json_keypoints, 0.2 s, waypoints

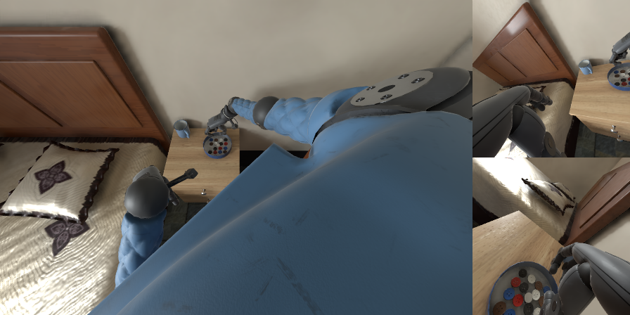R 554 -363 116, 0 0 -100, 71 71 0, 16, tips 17 24 107, 26 69 109, 6 44 75, -13 40 67. L 365 -13 351, 0 0 -100, -100 0 0, 96, tips 17 13 122, 29 -106 123, 6 -107 125, -18 -107 121. Camera 89 -48 838, 35 -35 -87, -70 -71 0
{"right": {"points": [554.5, -362.5, 236.0, 541.3, -375.6, 116.1, 567.0, -350.1, 115.9], "thumb": [17.4, 23.6, 107.2], "index": [26.0, 68.8, 108.7], "middle": [5.6, 43.9, 75.0], "ring": [-13.1, 40.5, 66.7]}, "left": {"points": [365.1, -13.6, 470.6, 307.1, -13.2, 350.6, 423.1, -13.2, 350.6], "thumb": [16.9, 12.6, 122.0], "index": [29.1, -106.0, 123.5], "middle": [5.6, -106.9, 124.6], "ring": [-18.0, -107.0, 121.0]}}

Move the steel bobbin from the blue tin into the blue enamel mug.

{"right": {"points": [555.1, -363.6, 211.3, 541.7, -376.7, 91.4, 567.5, -350.9, 91.2], "thumb": [17.4, 23.4, 107.3], "index": [25.9, 68.9, 108.5], "middle": [5.6, 43.3, 74.7], "ring": [-13.2, 40.7, 67.3]}, "left": {"points": [365.6, -13.4, 446.4, 307.5, -13.3, 326.5, 423.5, -13.3, 326.3]}}
